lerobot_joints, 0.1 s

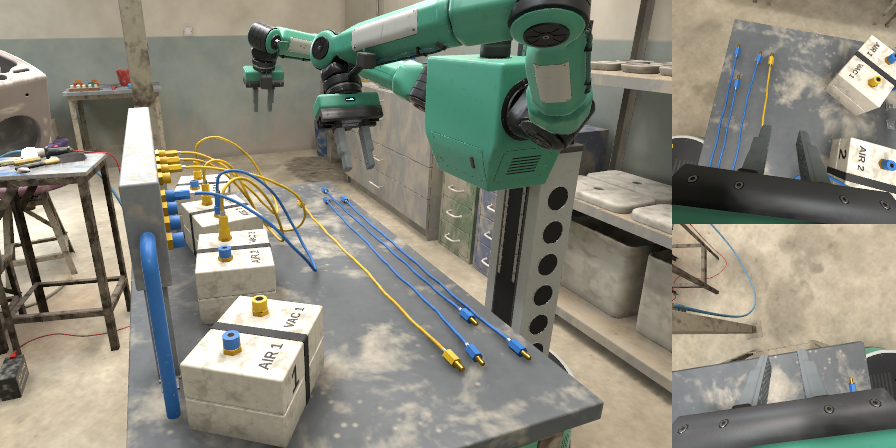R joints 122 65 -108 106 -91 109 -54, 533 -456 1047, 2 -33 -94, -100 0 -2, 31. L joints 130 37 -121 110 -79 106 -32, 528 288 1051, 2 56 -83, 100 -3 0, 30. Torso joints 536. Base. Camera 853 1073 1270, -32 -88 -36, -94 34 -1
{"right_j1.pos": 122.2, "right_j2.pos": 64.9, "right_j3.pos": -107.7, "right_j4.pos": 105.5, "right_j5.pos": -90.5, "right_j6.pos": 108.7, "right_j7.pos": -53.9, "right_grip.pos": 28, "left_j1.pos": 130.1, "left_j2.pos": 37.3, "left_j3.pos": -120.8, "left_j4.pos": 109.9, "left_j5.pos": -79.3, "left_j6.pos": 106.3, "left_j7.pos": -31.7, "left_grip.pos": 28, "t1.pos": 535.7, "forward.pos": 0.0, "left.pos": 0.0, "turn_left.pos": 0.0}

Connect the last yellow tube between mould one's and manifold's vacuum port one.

{"right_j1.pos": 122.3, "right_j2.pos": 65.2, "right_j3.pos": -107.8, "right_j4.pos": 105.7, "right_j5.pos": -90.9, "right_j6.pos": 109.2, "right_j7.pos": -54.4, "right_grip.pos": 28, "left_j1.pos": 130.2, "left_j2.pos": 37.5, "left_j3.pos": -121.1, "left_j4.pos": 110.0, "left_j5.pos": -79.0, "left_j6.pos": 107.1, "left_j7.pos": -31.1, "left_grip.pos": 28, "t1.pos": 535.7, "forward.pos": 0.1, "left.pos": 0.0, "turn_left.pos": 0.0}
